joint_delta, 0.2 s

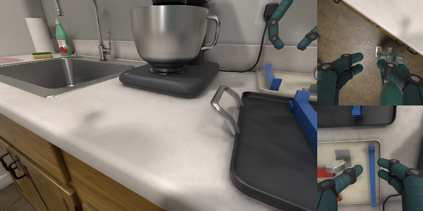R joints 98 63 -72 71 97 -95 -31, 572 -304 121, 1 0 -100, 48 88 1, 25, tips 0 -22 146, 12 21 147, -12 21 146. L joints 90 82 -44 121 -67 108 -25, 358 261 206, 1 1 -100, 0 -100 -1, 24, tips 0 21 145, 12 -20 147, -12 -20 147. Torso joints 468. Base. Head 0 26. Camera 200 0 139, 90 0 -43, 0 -100 0

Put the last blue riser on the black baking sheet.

R507479499446489496469499t500501500i500500500m500499500 Lt500500500i500500500m500500500 B500500500 E500500
